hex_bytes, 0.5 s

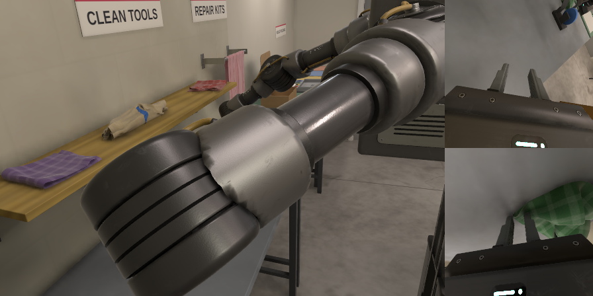R 10 620 1313, 2 91 42, -95 -11 29, 21. L -136 484 578, -6 66 75, 87 -33 37, 39. Base. Camera 637, -3 38 92, 100 8 0

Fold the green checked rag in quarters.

8028298067D9803801E43800800800800800800A54800800800
